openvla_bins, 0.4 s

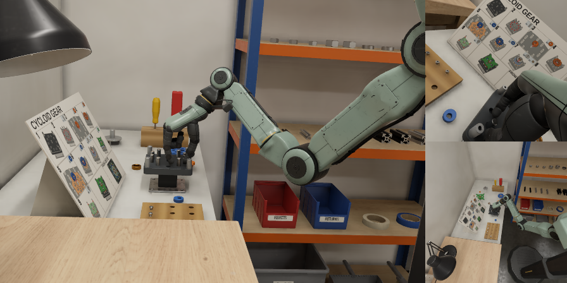R -100 49 1266, -9 96 26, -97 -2 -26, 12, tips 19 34 149, 20 78 150, 8 53 85, -13 49 76. Base. Camera 487, 7 -96 -26

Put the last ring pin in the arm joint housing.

131 104 95 128 131 129 24 128 128 128 128 128 128 128 128 131 128 128 129 128 128 128
